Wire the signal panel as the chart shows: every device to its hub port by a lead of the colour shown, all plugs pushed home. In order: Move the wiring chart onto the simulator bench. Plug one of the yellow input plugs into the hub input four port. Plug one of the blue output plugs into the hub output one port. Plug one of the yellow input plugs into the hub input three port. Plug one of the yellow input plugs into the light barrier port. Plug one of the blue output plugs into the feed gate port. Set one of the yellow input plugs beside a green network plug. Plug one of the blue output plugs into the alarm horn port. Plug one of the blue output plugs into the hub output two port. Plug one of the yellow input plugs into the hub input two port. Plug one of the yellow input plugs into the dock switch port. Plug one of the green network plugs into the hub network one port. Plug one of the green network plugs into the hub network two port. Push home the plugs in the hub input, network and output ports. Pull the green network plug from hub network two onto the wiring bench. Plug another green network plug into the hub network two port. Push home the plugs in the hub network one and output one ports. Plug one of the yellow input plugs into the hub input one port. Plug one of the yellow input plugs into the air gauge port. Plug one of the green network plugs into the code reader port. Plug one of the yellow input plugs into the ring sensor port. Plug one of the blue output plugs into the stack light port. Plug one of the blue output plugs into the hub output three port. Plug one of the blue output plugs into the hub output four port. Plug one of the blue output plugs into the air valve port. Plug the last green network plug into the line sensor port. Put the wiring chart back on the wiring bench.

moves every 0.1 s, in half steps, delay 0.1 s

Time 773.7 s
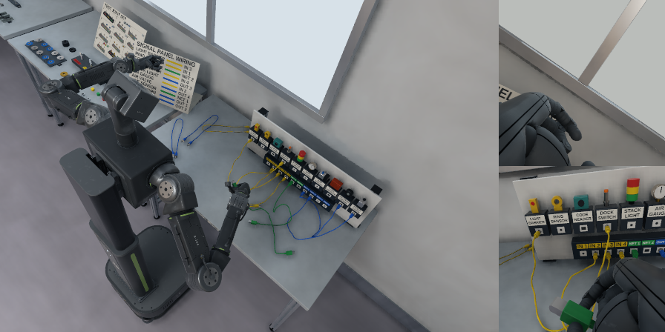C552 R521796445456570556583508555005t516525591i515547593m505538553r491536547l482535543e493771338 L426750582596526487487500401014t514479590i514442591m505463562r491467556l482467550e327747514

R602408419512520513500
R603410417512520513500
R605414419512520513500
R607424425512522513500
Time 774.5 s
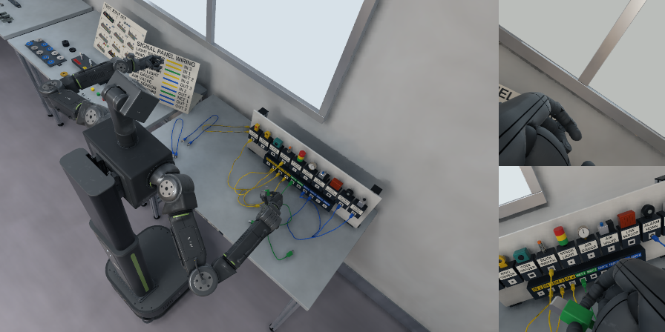C552 R552772424462557573592515536005t516525591i515547593m505538553r491536547l482535543e493766335 L426750582596526487487500401014t514479590i514442591m505463562r491467556l482467550e327747514

R548558529489552491500
R542572540486552491500
R540578544488552489500
R539580546488552492500
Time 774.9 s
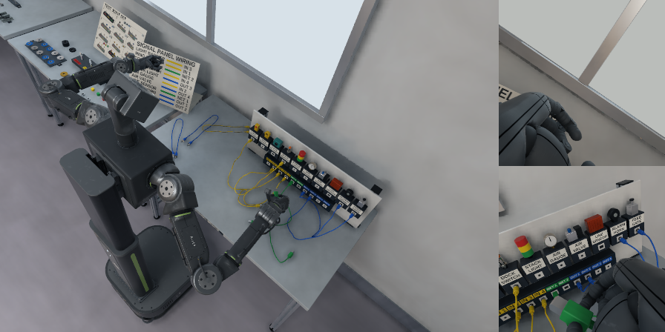C552 R561780427482562577598514511005t516525591i515547593m505538553r491536547l482535543e496765336 L426750582596526487487500401014t514479590i514442591m505463562r491467556l482467550e327747514

R542578549488552492500e544544555
R548564559486552494500
R557546572483550494500
R572526588482546492500
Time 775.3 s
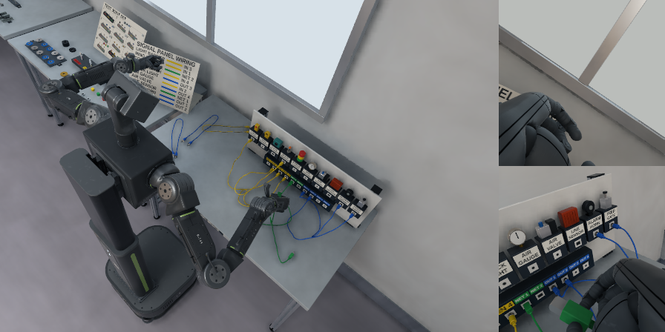C552 R568792435504567574598511484004t516525591i515547593m505538553r491536547l482535543e502771343 L426750582596526487487500401014t514479590i514442591m505463562r491467556l482467550e327747514

R583516600481544493500
R582534599479542495500
R569562591478542496500
R548598570476540497500
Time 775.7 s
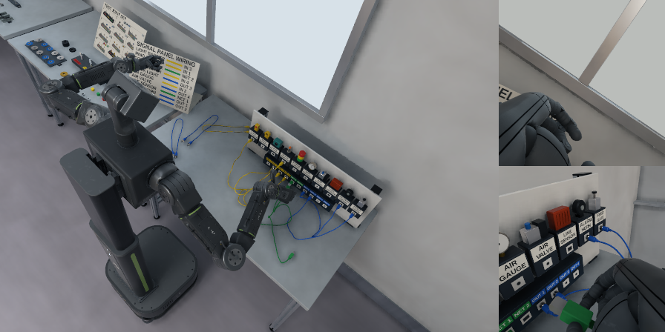C552 R580797448522574564592506461005t516525591i515547593m505538553r491536547l482535543e515778362 L427750582596526487487500401014t514479590i514442591m505463562r491467556l482467550e327747514

R529622552477538499500
R518638541477536499500e483552615
R515642535479534500500e480542612
R521622538484526501500e488528606
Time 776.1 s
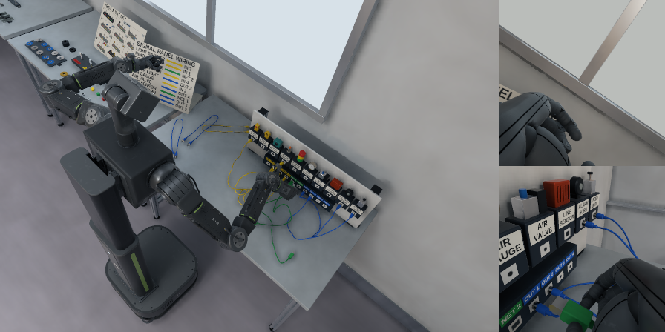C552 R588814456534581549582500443005t516525591i515547593m505538553r491536547l482535543e516787382 L426750582596526487487500401014t514479590i514442591m505463562r491467556l482467550e326747514

R528594542489518499500
R535564547
R537544547
R535528541
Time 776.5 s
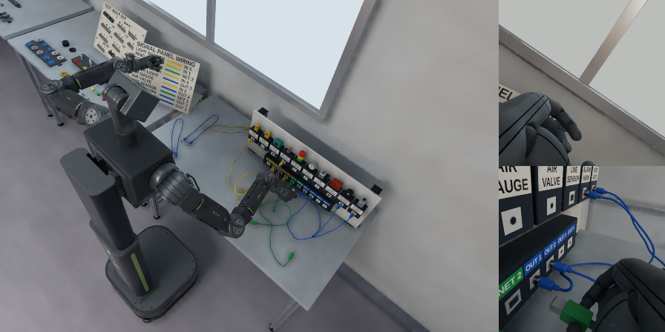C552 R592830462539584539575496434004t516525591i515547593m505538553r491536547l482535543e515791398 L426750582596526487487500401014t514479590i514442591m505463562r491467556l482467550e326747514

R527518532
R517510522
hold
Rt499509496i502490495
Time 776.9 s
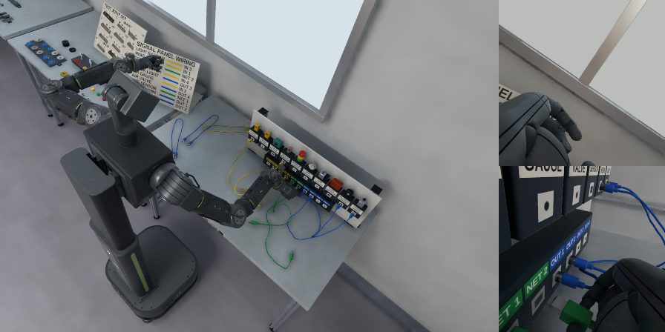C552 R597834468539584538574496433004t516525591i515547593m505538553r491536547l482535543e516789407 L426750582596526487487500401014t514479590i514442591m505463562r491467556l482467550e326747514

Rt499506497i501493496
hold
hold
R504506499501500499500
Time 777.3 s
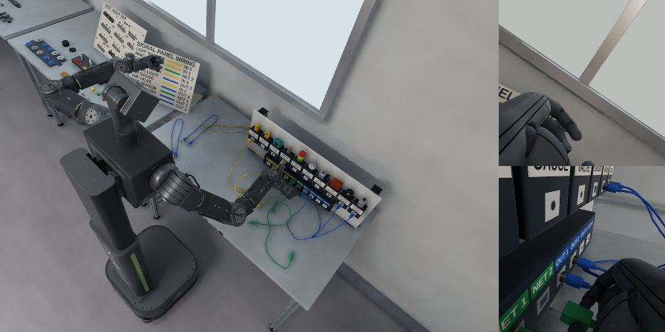C552 R597834469539584538574496433005t515525591i515547593m505538553r491536547l482535543e516789408 L426750582596526487487500401014t514479590i514442591m505463562r491467556l482467550e326747514

R507510499503502497500
hold
R504506499
R503502497
